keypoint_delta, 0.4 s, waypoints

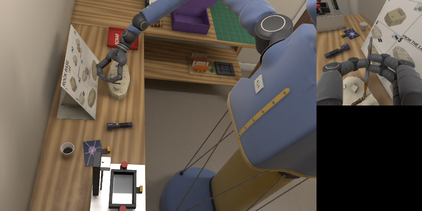R -69 1153 985, -38 58 -72, -89 0 46, 1, tips 0 -13 158, 15 11 160, -15 10 160. Base. Camera 1290, 15 79 59, 98 -18 0

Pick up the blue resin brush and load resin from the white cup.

R487501499495499502503498498t500518487i500483488m500487493 B500500500
